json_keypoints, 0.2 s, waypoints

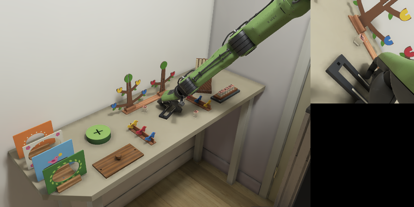R 120 -666 1, -31 -9 -95, 27 -96 0, 31, tips 16 15 108, 16 79 108, 7 43 75, -10 40 66. Base. Camera 1047 138 818, -60 -59 -54, -71 71 2
{"arm": {"points": [156.4, -655.4, 114.8, 112.8, -641.4, 1.0, 126.4, -690.5, 1.1], "thumb": [16.1, 15.1, 107.8], "index": [16.0, 78.6, 108.3], "middle": [6.5, 43.3, 74.6], "ring": [-9.8, 40.1, 66.1]}, "base": [0.0, 0.0, 0.000]}

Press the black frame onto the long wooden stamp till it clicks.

{"arm": {"points": [156.4, -655.6, 112.5, 112.8, -641.7, -1.3, 126.4, -690.7, -1.1], "thumb": [16.2, 15.0, 107.8], "index": [16.0, 78.7, 108.3], "middle": [6.5, 43.3, 74.7], "ring": [-9.9, 40.1, 66.2]}}
